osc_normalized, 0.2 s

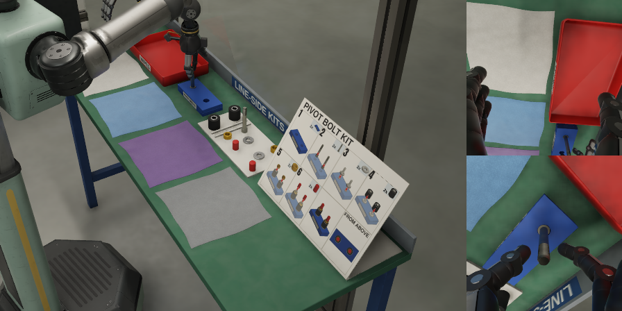R 641 -22 100, 0 1 -100, 83 56 0, 32, tips 0 -26 145, 23 100 132, 0 24 147, -23 100 131. L 597 303 220, -1 0 -100, 98 -20 -1, 126, tips 0 76 145, 23 -74 147, 0 -74 147, -23 -74 147. Base. Camera -494 -1448 1224, 52 56 -64, 73 -68 0

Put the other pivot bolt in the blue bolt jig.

[0.000, 0.000, 0.038, 0.000, 0.000, 0.000, 0.49, 0.000, 0.000, 0.000, 0.000, 0.007, 0.000, 0.000, 0.000, 0.000, 0.000, 0.000, 0.000, 0.000, 0.000, 0.000, 0.000, 0.000, 0.000, -1.00, 0.000, 0.000, 0.000, 0.000, 0.000, 0.000, 0.000, 0.000, 0.000, 0.000, 0.000, 0.000, 0.000, 0.000, 0.000]
